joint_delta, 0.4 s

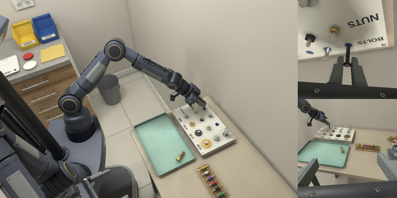R joints 58 -26 -5 140 62 74 47, 296 -269 263, 80 49 -34, 54 -84 6, 110. L joints 4 50 6 77 -45 16 20, 716 184 74, 65 -13 -75, 18 98 -2, 13. Torso joints 515. Base. Camera 471 -577 1023, -3 66 -75, 99 -8 -11

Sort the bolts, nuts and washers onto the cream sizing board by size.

L497510489502497486506487 B500500500
